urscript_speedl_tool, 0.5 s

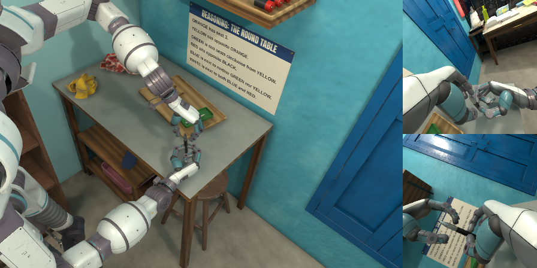R 20 1005 897, -6 -24 97, 100 -2 6, 0, tips 25 43 134, 30 68 136, 8 56 79. L 12 938 894, -1 100 -1, -99 -1 16, 36, tips 21 -30 153, 33 -86 154, 9 -86 154. Base. Camera 1110, 6 72 69, 100 -8 0

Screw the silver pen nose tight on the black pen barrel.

speedl(in_tool([0.000, 0.000, 0.000, 0.00, 0.00, 0.00]), a=5) # right
rq_move(255) # right
set_thumb([0.000, 0.000, 0.000]) # right
set_index([0.000, 0.000, 0.000]) # right
set_middle([0.000, 0.000, 0.000]) # right
speedl(in_tool([0.006, -0.002, 0.002, 0.00, 0.01, -1.92]), a=5) # left
rq_move(178) # left
set_thumb([0.000, 0.000, 0.000]) # left
set_index([0.000, 0.000, 0.000]) # left
set_middle([0.000, 0.000, 0.000]) # left
set_base([0.000, 0.000, 0.000])
